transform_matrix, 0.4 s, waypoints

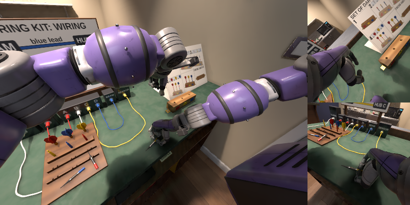R 390 -125 -4, -17 37 -91, 91 42 0, 0, tips 18 36 106, 19 54 107, 7 43 65, -10 41 58. L 514 -190 168, 0 0 -100, -100 10 0, 9, tips 18 -29 107, 18 -64 108, 7 -43 74, -10 -41 66. Base. Head -22 40. Camera 171 -31 426, 71 -28 -65, -37 -93 0
right matrix: -0.379 0.909 -0.174 0.390 0.830 0.417 0.370 -0.125 0.409 -0.004 -0.912 -0.004; gripper: 0.000; thumb: 0.018 0.036 0.106; index: 0.019 0.054 0.107; middle: 0.007 0.043 0.065; ring: -0.010 0.041 0.058
left matrix: -0.095 -0.995 -0.002 0.514 -0.995 0.095 0.004 -0.190 -0.004 0.002 -1.000 0.168; gripper: 0.009; thumb: 0.018 -0.029 0.107; index: 0.018 -0.064 0.108; middle: 0.007 -0.043 0.074; ring: -0.010 -0.041 0.066
base: 0.000 0.000 0.000
head: -0.376 0.702

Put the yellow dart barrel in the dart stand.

right matrix: -0.378 0.909 -0.175 0.390 0.830 0.417 0.370 -0.125 0.409 -0.005 -0.912 0.001; thumb: 0.018 0.041 0.104; index: 0.019 0.051 0.106; middle: 0.007 0.045 0.062; ring: -0.010 0.042 0.056
left middle: 0.006 -0.043 0.074
